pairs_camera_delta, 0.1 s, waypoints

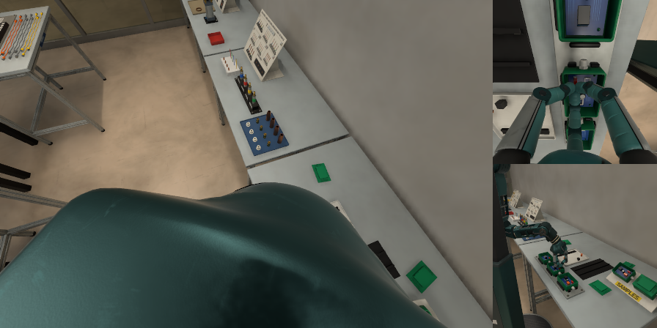R 302 452 665, 1 44 90, -98 -16 9, 1, tips 0 -8 153, 8 4 153, -8 5 153. Base. Camera 859, 0 -43 -90

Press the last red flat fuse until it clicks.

position x=+0 y=+7 z=+12 rotation rx=+0.1 ry=+0.5 rz=-0.2 grip=-1 thumb thumb_x=+0 thumb_y=+7 thumb_z=-2 index index_x=-8 index_y=-4 index_z=-3 middle middle_x=+6 middle_y=-4 middle_z=-2 | base forward=+0 left=+0 turn_left=+0.0
